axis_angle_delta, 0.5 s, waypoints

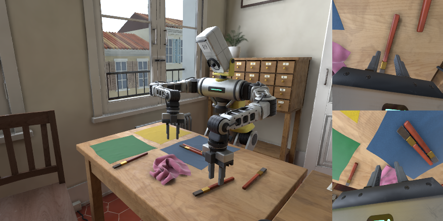R 490 -3 824, 16 13 -98, -76 65 -3, 37. L 594 323 778, 0 0 -100, 22 98 0, 38. Base. Camera 1200 690 1210, -67 -70 -24, -72 69 -1

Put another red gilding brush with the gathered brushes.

right position: 5.8 -4.4 0.4; rotation: 0.24 -0.20 -0.95 22.4
left position: 0.1 0.0 -1.0
